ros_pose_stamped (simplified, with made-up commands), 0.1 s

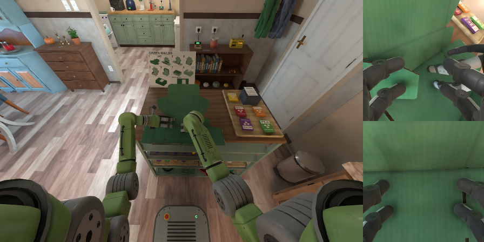R 579 -58 927, 46 -1 -89, -3 -100 0, 79, tips 18 -48 147, 18 47 146, -18 48 147, -18 -48 147. L 598 70 988, 36 -81 -47, -68 -57 47, 45, tips 18 30 147, 18 -30 147, -18 -30 147, -18 30 147. Base. Head 0 50. Camera 106 1 1577, 64 0 -77, 0 -100 0
right_pose: {position: {x: 0.5789, y: -0.0582, z: 0.9266}, orientation: {x: 0.972, y: -0.015, z: 0.235, w: 0.004}}
right_gripper: {position: 0.0793}
right_thumb: {thumb_x: 0.0184, thumb_y: -0.0479, thumb_z: 0.1466}
right_index: {index_x: 0.0184, index_y: 0.0474, index_z: 0.1465}
right_middle: {middle_x: -0.0184, middle_y: 0.0479, middle_z: 0.1469}
right_ring: {ring_x: -0.0184, ring_y: -0.0478, ring_z: 0.1467}
left_pose: {position: {x: 0.5976, y: 0.0699, z: 0.9878}, orientation: {x: 0.819, y: -0.252, z: 0.337, w: 0.391}}
left_gripper: {position: 0.0445}
left_thumb: {thumb_x: 0.0184, thumb_y: 0.0303, thumb_z: 0.1469}
left_index: {index_x: 0.0184, index_y: -0.0303, index_z: 0.1466}
left_middle: {middle_x: -0.0184, middle_y: -0.0303, middle_z: 0.1468}
left_ring: {ring_x: -0.0184, ring_y: 0.0302, ring_z: 0.1470}
base: {forward: 0.0000, left: 0.0000, turn_left: 0.000}
head: {pan: 0.001, tilt: 0.874}

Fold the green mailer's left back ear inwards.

right_pose: {position: {x: 0.5786, y: -0.0587, z: 0.9159}, orientation: {x: 0.972, y: -0.014, z: 0.233, w: 0.004}}
right_gripper: {position: 0.0794}
right_thumb: {thumb_x: 0.0184, thumb_y: -0.0481, thumb_z: 0.1466}
right_index: {index_x: 0.0184, index_y: 0.0477, index_z: 0.1465}
right_middle: {middle_x: -0.0184, middle_y: 0.0463, middle_z: 0.1471}
right_ring: {ring_x: -0.0184, ring_y: -0.0497, ring_z: 0.1472}
left_pose: {position: {x: 0.6107, y: 0.0455, z: 0.9735}, orientation: {x: 0.806, y: -0.263, z: 0.330, w: 0.416}}
left_gripper: {position: 0.0443}
left_index: {index_x: 0.0184, index_y: -0.0299, index_z: 0.1465}
left_middle: {middle_x: -0.0184, middle_y: -0.0281, middle_z: 0.1468}
left_ring: {ring_x: -0.0184, ring_y: 0.0302, ring_z: 0.1469}
head: {pan: 0.003, tilt: 0.874}
